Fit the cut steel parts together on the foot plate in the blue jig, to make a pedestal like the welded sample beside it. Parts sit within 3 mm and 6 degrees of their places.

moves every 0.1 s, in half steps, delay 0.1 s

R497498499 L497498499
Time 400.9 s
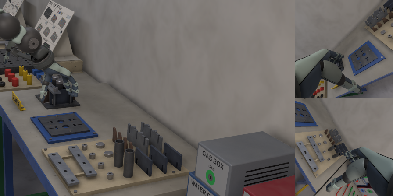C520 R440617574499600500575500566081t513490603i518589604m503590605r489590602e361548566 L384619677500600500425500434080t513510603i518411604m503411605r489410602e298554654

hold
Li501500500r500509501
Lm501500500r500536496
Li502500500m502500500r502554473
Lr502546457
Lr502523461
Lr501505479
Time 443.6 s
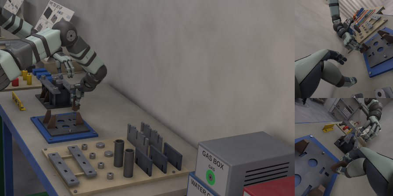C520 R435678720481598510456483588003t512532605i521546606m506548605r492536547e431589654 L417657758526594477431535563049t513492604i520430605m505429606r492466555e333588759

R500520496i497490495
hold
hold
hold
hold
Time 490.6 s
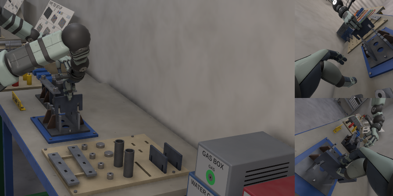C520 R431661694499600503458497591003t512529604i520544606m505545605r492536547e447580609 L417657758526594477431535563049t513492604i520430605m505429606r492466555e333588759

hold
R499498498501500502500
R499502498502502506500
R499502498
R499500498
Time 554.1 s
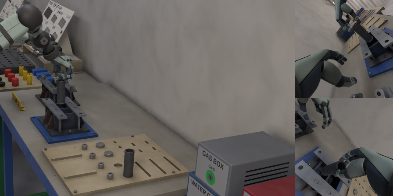C520 R420650714494600499589506546026t512521607i520560605m502559604r492534555e403573642 L417657758526594477431535563049t513492604i520429605m505429606r492466555e326602758

R506548491509500511500
R509554487514500515500
R510554486515500516500
R509544487514500515500
R506532491509498511500
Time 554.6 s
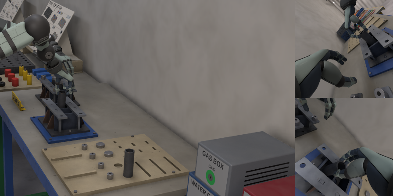C520 R422664713484598507588511547026t512521607i520560605m502559604r492534555e410582638 L417657758526594477431535563049t513492604i520429605m505429606r492466555e326602758

R503520493507500507500
R500510496
R499502498501500502500
hold
hold
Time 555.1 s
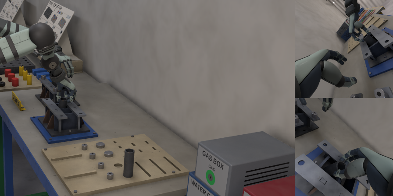C520 R423670712478597512587514548026t512521607i520560605m502559604r492534555e414586634 L417657758526594477431535563049t513492604i520429605m505429606r492466555e326602758

hold
hold
R498500497
R498504497
hold
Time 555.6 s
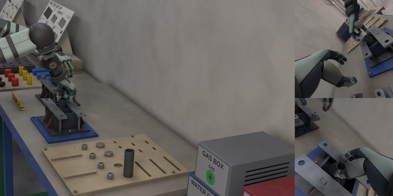C520 R423670712477597512587514548026t512521607i520560605m502559604r492534555e414586634 L417657758526594477431535563049t513492604i520429605m505429606r492466555e326602758

R499500498
R497498499497500495500
R496496498494500487500
R494496499492500484500
R496496500491500486500e488500529
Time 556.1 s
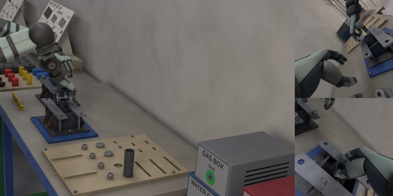C520 R423671712482598510587512547026t512521607i520560605m502559604r492534555e413586637 L417657758526594477431535563049t513492604i520429605m505429606r492466555e326602758

R497498499495500492500
R497500499497500495500
R494502502494500494500
R490502506493500493500
R488502507490500492500
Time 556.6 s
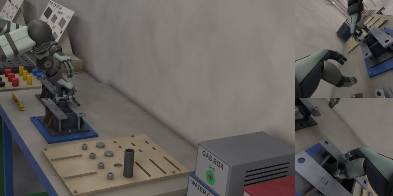C520 R422671712489599505588507547026t512521607i520560605m502559604r492534555e410585642 L417657758526594477431535563049t513492604i520429605m505429606r492466555e326602758

R488500507491502494500
hold
hold
hold
hold
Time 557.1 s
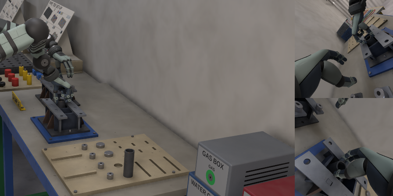C520 R420672714494600498589506546026t512521607i520560605m502559604r492534555e407585648 L417657758526594477431535563049t513492604i520429605m505429606r492466555e326602758

hold
R498498497t499504499i499495499m500495498
Rt500499500i500499500m500499500
R499496498i500501500m500501500
hold
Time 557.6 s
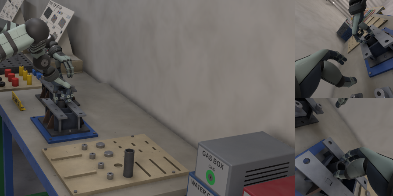C520 R420672714494600499589506546027t511519607i520560605m502559604r492534555e407585648 L417657758526594477431535563049t513492604i520429605m505429606r492466555e326602758

R498496497t500501500i500502500m500502500
R500494496t500500499i500502500
R504478491t500496499i500505500m500505500
R510462482t501494498i500509501m501509501
R526454455t501490497i500511500m502512501
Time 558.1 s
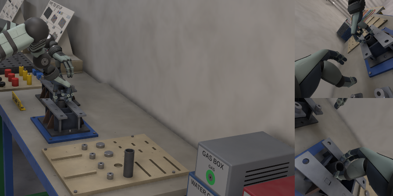C520 R420671714494600499589506546031t511518607i520562605m502561604r492534555e407584647 L417657758526594477431535563049t513492604i520429605m505429606r492466555e326602758

R545454429499502498500t501491498i500512500m502513501
R560464408501504497500t501494499m502509500
R568478398502506499500t500498500i500503500m501504500e532498397
R570488394500506500500m501500500e530510394
R571494391499506498500i500498500m501498500
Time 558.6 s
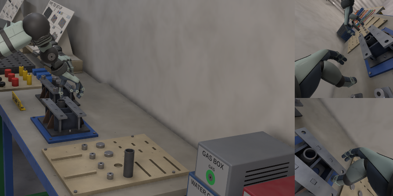C520 R433660695495600500590505544057t513507604i520577605m505577605r492534555e413578626 L417657758526594477431535563049t513492604i520429605m505429606r492466555e326602758

R570494394i500497500m500497500
R570494394499504498500i500497500m500497500
R570494394499506498500i500497500m500497500
R570494394501506497500i500497500m500497500e495532409
R569494395501504497500i500497500m500497500e491536414
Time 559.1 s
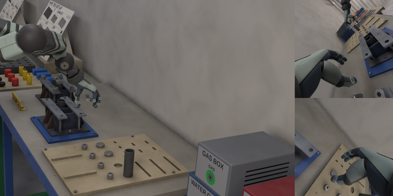C520 R453659666496600499592504539053t512508604i520573605m505574605r492534555e415582597 L417657758526594477431535563049t513492604i520429605m505429606r492466555e326602758

R570494394499504498500e486534426
R570494394499506498500
R569494395501506497500
R569494395500506496500
R569496395
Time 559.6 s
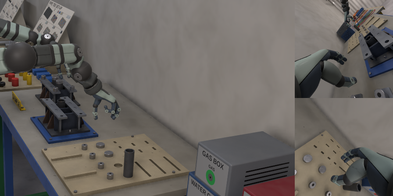C520 R473658637497600500594503535051t512507604i520571605m505571605r492534555e411591576 L417657758526594477431535563049t513492604i520429605m505429606r492466555e326602758

R570502397499504498500
R566510399499506498500
R557526414
R545540432501504497500
R525542461
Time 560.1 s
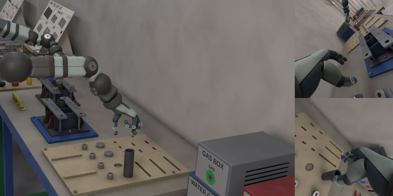C520 R491662610498600500595502531051t512508604i520571605m505571605r492534555e410596571 L417657758526594477431535563049t513492604i520429605m505429606r492466555e326602758

R508538483
R499520498499500498500
R496504500
hold
hold
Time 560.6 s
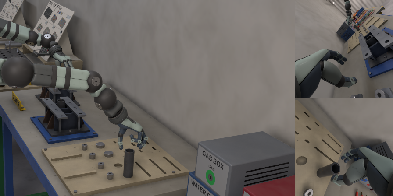C520 R495670604499600499595501530051t512508604i520571605m505571605r492534555e411600571 L417657758526594477431535563049t513492604i520429605m505429606r492466555e326602758

R497498502
hold
R497502502
R496508500
R497514499
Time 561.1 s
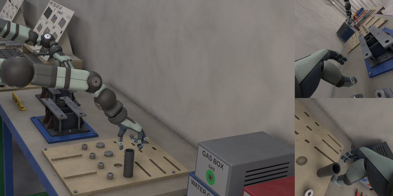C520 R495670604499600499595501530051t512508604i520571605m505571605r492534555e411600571 L417657758526594477431535563049t513492604i520429605m505429606r492466555e326602758

R497520499
R496518500
R496510500
hold
hold
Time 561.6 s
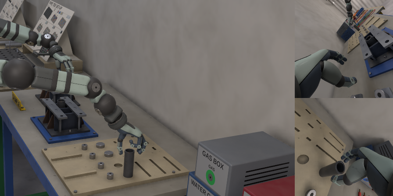C520 R495675604499600499595501530051t512508604i520571605m505571605r492534555e411601572 L417657758526594477431535563049t513492604i520429605m505429606r492466555e326602758

hold
hold
hold
R495496503
hold
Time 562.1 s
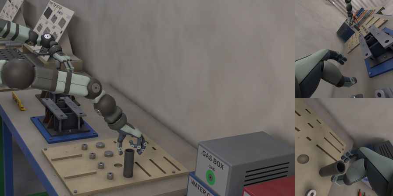C520 R495675604499600499595501530051t512508604i520571605m505571605r492534555e411601572 L417657758526594477431535563049t513492604i520429605m505429606r492466555e326602758

hold
hold
Rt502511500i498492500m498492500
Rt502517500i500495501m497495502
Rt502517500i500489499m498490498
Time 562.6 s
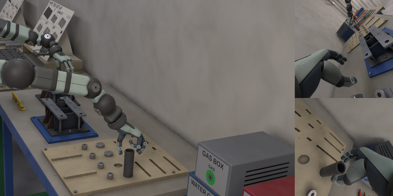C520 R495675605499600499595501530048t513509604i519569605m505570605r492534555e411601572 L417657758526594477431535563049t513492604i520429605m505429606r492466555e326602758

Rt501513500i500489499m500490498
Rt502517498i499489498m500489497
Rt502520496i499489497m501490497
Rt502522495i499489497m500490496
Rt501522495m501489496
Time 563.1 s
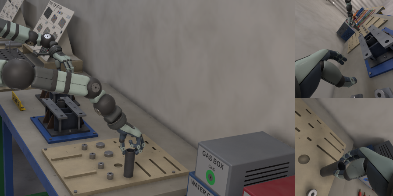C520 R495675605499600499595501530027t514521606i519561605m503560604r492534555e411601572 L417657758526594477431535563049t513492604i520429605m505429606r492466555e326602758

hold
Rt499523495
Rt498523495
hold
R498494501
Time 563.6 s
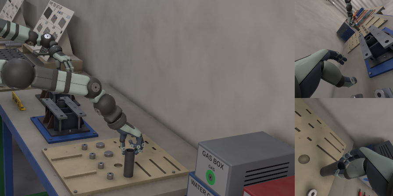C520 R495675605499600499595501530026t514521607i519560605m503559604r492534555e411601572 L417657758526594477431535563049t513492604i520429605m505429606r492466555e326602758

R497474502
R493450507e494492494
R476430529501498497500
R454424555500496500500
R439430579500496500500
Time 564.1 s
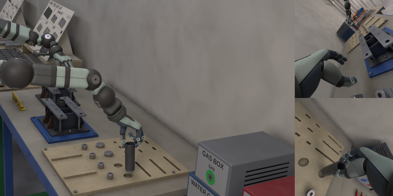C520 R493667607499600500595501530026t512521607i519560605m503559604r492534555e410599570 L417657758526594477431535563049t513492604i520429605m505429606r492466555e326602758

R428444595498496501500
R425460602498494501500
R423468603499494503500
R423472603499494503500
R421472604501494502500
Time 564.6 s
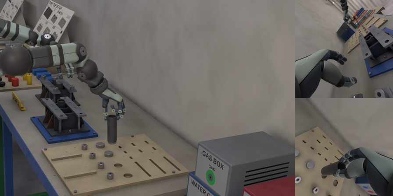C520 R475653632498600499594502535026t512521607i519560605m503559604r492534555e409591574 L417657758526594477431535563049t513492604i520429605m505429606r492466555e326602758

R421472604501494502500e514460564
R423472603499494503500
R424474605
R424474605498496501500
R421472604500494500500
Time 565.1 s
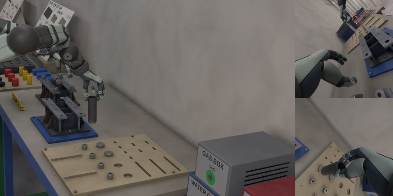C520 R455646661497600499592503539026t512521607i519560605m503559604r492534555e412578591 L417657758526594477431535563049t513492604i520429605m505429606r492466555e326602758

R421472604501494502500e491468595
R423478603499494503500
R426488601501494502500
R432506590501494502500
R444524573
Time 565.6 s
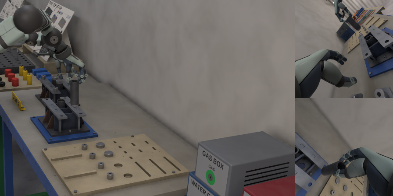C520 R435641689496600498589504544026t512521607i519560605m503559604r492534555e408569617 L417657758526594477431535563049t513492604i520429605m505429606r492466555e326602758

R466534543500498500500
R485536517
R496522500
hold
hold
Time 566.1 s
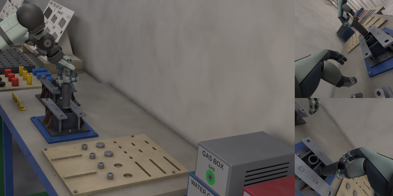C520 R427649701496600497589505546026t512521607i519560605m503559604r492534555e406571630 L417657758526594477431535563049t513492604i520429605m505429606r492466555e326602758

hold
hold
hold
R501498497
R502498496
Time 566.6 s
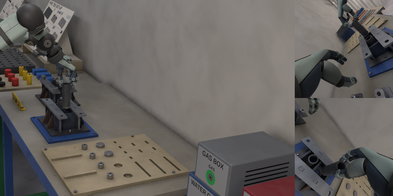C520 R427649700496600498589505546026t512521607i519560605m503559604r492534555e406571630 L417657758526594477431535563049t513492604i520429605m505429606r492466555e326602758

R500498496
hold
hold
hold
hold
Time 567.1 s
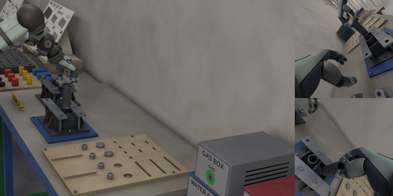C520 R427649700496600498589505546026t512521607i519560605m503559604r492534555e407571630 L417657758526594477431535563049t513492604i520429605m505429606r492466555e326602758

hold
hold
R498508497501500502500
R498522497502500503500
R501540494507500507500e526534493
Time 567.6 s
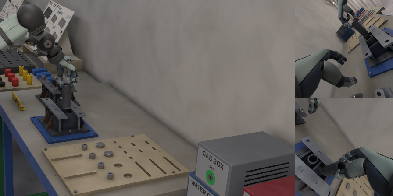C520 R427650700495600498589505546026t512521607i519560605m503559604r492534555e407571630 L417657758526594477431535563049t513492604i520429605m505429606r492466555e326602758

R505550492509500511500
R510556489511500514500
R510554489515498516500
R507544489514498515500
R505532490509500511500
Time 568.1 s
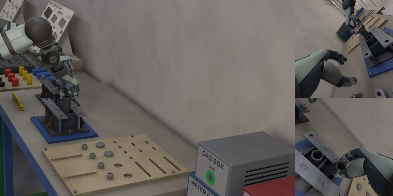C520 R429664699484599507588511547026t512521607i519560605m503559604r492534555e415581624 L417657758526594477431535563049t513492604i520429605m505429606r492466555e326602758

R503518493507500507500
R501508497
R499502498501500502500
hold
hold
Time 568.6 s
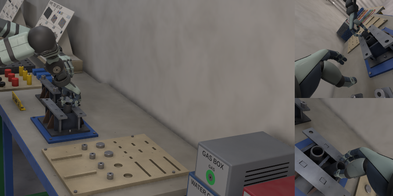C520 R430670698478597512587514548026t512521607i519560605m503559604r492534555e418586620 L417657758526594477431535563049t513492604i520429605m505429606r492466555e326602758

hold
hold
hold
hold
R497496499
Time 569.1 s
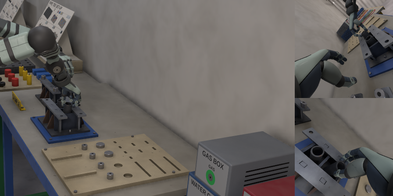C520 R430670698478597512587514548026t512521607i519560605m503559604r492534555e418586620 L417657758526594477431535563049t513492604i520429605m505429606r492466555e326602758

hold
hold
hold
R496502498
R496506498
